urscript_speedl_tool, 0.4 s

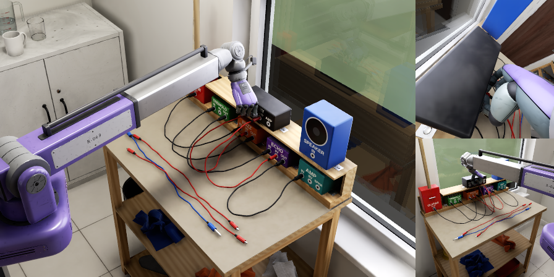R 131 1064 1532, -8 99 14, 50 16 -85, 0, tips 14 38 104, 19 57 104, 7 33 70, -8 29 64, -17 31 56. Base. Camera 2053, 0 61 80, 100 0 0

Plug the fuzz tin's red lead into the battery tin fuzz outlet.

speedl(in_tool([-0.014, 0.002, 0.002, 0.00, 0.00, 0.00]), a=5)
rq_move(254)
set_thumb([-0.001, -0.008, -0.002])
set_index([-0.001, 0.005, 0.001])
set_middle([0.000, 0.000, 0.000])
set_ring([0.000, 0.000, -0.005])
set_little([0.000, 0.000, 0.000])
set_base([0.001, 0.000, 0.000])
